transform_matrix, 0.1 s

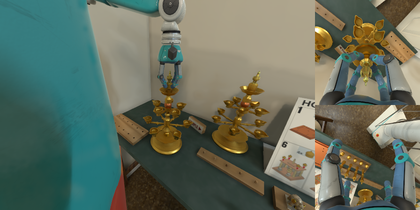R 275 -150 251, 0 0 -100, -8 100 0, 126, tips 0 -73 123, 72 0 123, 0 72 123, -72 0 123. L 348 390 301, 0 1 -100, -98 -21 0, 21, tips 0 16 123, 19 0 123, 0 -19 123, -16 0 123. Base. Head 60 28. Camera 121 79 418, 44 76 -47, 87 -50 0
right matrix: -0.996 -0.084 0.004 0.275 -0.084 0.996 -0.002 -0.150 -0.004 -0.002 -1.000 0.251; gripper: 0.126; thumb: 0.000 -0.073 0.123; index: 0.072 0.000 0.123; middle: 0.000 0.072 0.123; ring: -0.072 0.000 0.123
left matrix: 0.214 -0.977 -0.005 0.348 -0.977 -0.214 0.005 0.390 -0.006 0.004 -1.000 0.301; gripper: 0.021; thumb: 0.000 0.016 0.123; index: 0.019 0.000 0.123; middle: 0.000 -0.019 0.123; ring: -0.016 0.000 0.123
base: 0.000 0.000 0.000
head: 1.048 0.492

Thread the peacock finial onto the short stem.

right matrix: -0.996 -0.085 0.005 0.276 -0.085 0.996 -0.002 -0.150 -0.005 -0.002 -1.000 0.251
left matrix: -0.269 -0.963 -0.002 0.349 -0.963 0.269 0.007 0.391 -0.006 0.004 -1.000 0.301; gripper: 0.006; thumb: 0.001 0.003 0.115; index: 0.000 -0.004 0.113; middle: 0.004 0.003 0.111; ring: 0.001 -0.004 0.114
